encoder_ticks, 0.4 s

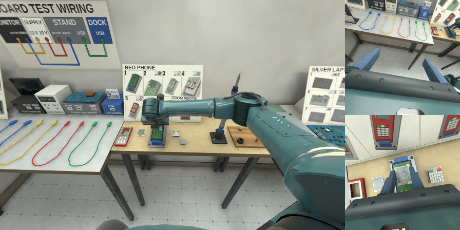R joints 76 29 -89 90 -136 83 90, 588 -154 50, 51 -22 -83, -41 -91 -1, 35. L joints -27 39 75 118 100 -89 141, 299 494 213, 79 -35 -50, -43 -90 -4, 110. Torso joints 305. Base. Head -22 38. Camera 109 -33 486, 73 -30 -61, -38 -93 0
2918,2376,1037,3074,501,2991,3068,35,1741,2494,2900,3389,3187,1030,3656,110,305,0,0,2048,1795,2478

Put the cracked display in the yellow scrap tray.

2930,2379,1044,3082,512,3004,3062,27,1741,2494,2900,3389,3187,1030,3656,110,305,0,0,2048,1795,2478
